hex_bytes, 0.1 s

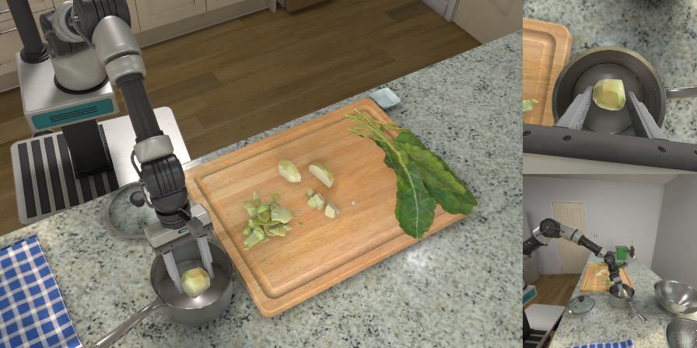R -132 1090 602, 17 94 -29, -86 0 -50, 61. Camera 2069, 1 77 64, 100 -1 0

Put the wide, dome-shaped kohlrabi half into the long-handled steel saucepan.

7E780684F800800800872
